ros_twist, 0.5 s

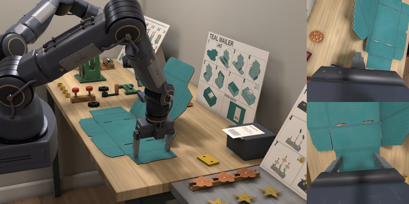R 459 -143 16, -2 25 -97, 100 6 0, 100. L 568 292 106, 1 -48 -88, -97 -22 11, 0. Base. Camera 5 -1394 640, 33 89 -33, 94 -34 0

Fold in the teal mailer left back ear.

right_twist: {linear: {x: 0.001, y: 0.000, z: 0.000}, angular: {x: 0.00, y: 0.00, z: 0.00}}
right_gripper: {position: 0.100}
left_twist: {linear: {x: -0.044, y: -0.097, z: -0.149}, angular: {x: -0.11, y: 0.21, z: 0.17}}
left_gripper: {position: 0.000}
cmd_vel: {linear: {x: 0.000, y: 0.000}, angular: {z: 0.000}}
